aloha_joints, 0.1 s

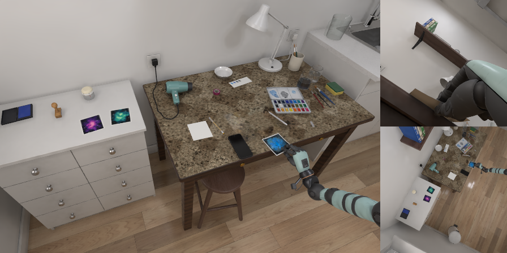R joints -1 -2 51 -24 57 -16, 464 106 771, 92 23 -32, 31 8 95, 0, tips 15 39 126, 21 50 125, 5 52 126, -11 40 64, -27 38 58. Torso joints 296. Base. Camera -181 701 1711, 67 -12 -73, -16 -99 2
[-0.015, -0.031, 0.896, -0.414, 0.999, -0.285, 0.00, 0.015, 0.039, 0.126, 0.021, 0.050, 0.125, 0.005, 0.052, 0.126, -0.011, 0.040, 0.064, -0.027, 0.038, 0.058, 0.296, 0.000, 0.000, 0.000]

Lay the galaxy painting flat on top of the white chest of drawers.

[-0.043, -0.079, 1.025, -0.326, 0.930, -0.203, 0.00, 0.016, 0.049, 0.123, 0.021, 0.048, 0.124, 0.005, 0.049, 0.124, -0.011, 0.040, 0.063, -0.027, 0.038, 0.057, 0.296, 0.000, 0.000, 0.000]
